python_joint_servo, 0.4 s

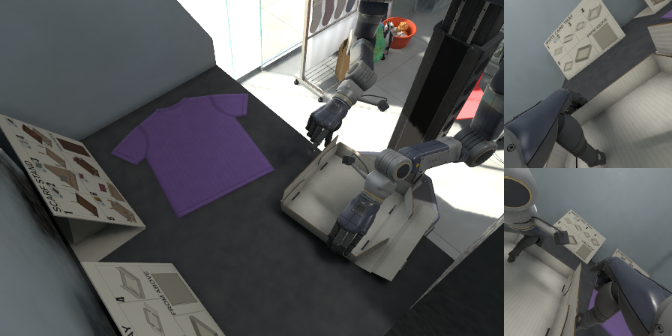R joints -39 -17 2 122 -37 -47 39, 421 -62 879, 51 7 -85, 85 13 52, 69, tips 14 -11 122, 15 104 124, 6 43 74, -10 40 66, -21 39 60. L joints 6 7 -22 95 -20 -55 29, 537 146 789, 25 4 -97, -96 -12 -25, 82, tips 14 13 121, 21 -85 126, 4 -84 125, -13 -85 122, -27 -88 110. Torso joints 559. Base. Camera 970 356 1738, -34 -47 -82, -77 64 -4
right.servo_j([-0.672, -0.299, 0.029, 2.137, -0.653, -0.813, 0.689])
right.gripper.move(0.069)
right.move_thumb(0.014, -0.011, 0.122)
right.move_index(0.015, 0.104, 0.124)
right.move_middle(0.006, 0.043, 0.074)
right.move_ring(-0.010, 0.040, 0.066)
right.move_little(-0.021, 0.039, 0.060)
left.servo_j([0.113, 0.125, -0.388, 1.661, -0.354, -0.960, 0.499])
left.gripper.move(0.082)
left.move_thumb(0.014, 0.013, 0.121)
left.move_index(0.021, -0.085, 0.126)
left.move_middle(0.004, -0.084, 0.125)
left.move_ring(-0.013, -0.085, 0.122)
left.move_little(-0.027, -0.088, 0.110)
torso.move(0.559)
base.move(0.000, 0.000, 0.000)

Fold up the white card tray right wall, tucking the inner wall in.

right.servo_j([-0.679, -0.218, -0.042, 2.096, -0.751, -0.938, 0.771])
right.gripper.move(0.067)
right.move_thumb(0.017, -0.008, 0.123)
right.move_index(0.016, 0.105, 0.124)
right.move_little(-0.021, 0.039, 0.059)
left.servo_j([0.114, 0.098, -0.388, 1.631, -0.394, -0.898, 0.541])
left.gripper.move(0.067)
left.move_thumb(0.018, 0.008, 0.123)
left.move_index(0.021, -0.082, 0.126)
left.move_middle(0.003, -0.082, 0.125)
left.move_ring(-0.013, -0.084, 0.122)
left.move_little(-0.026, -0.085, 0.111)
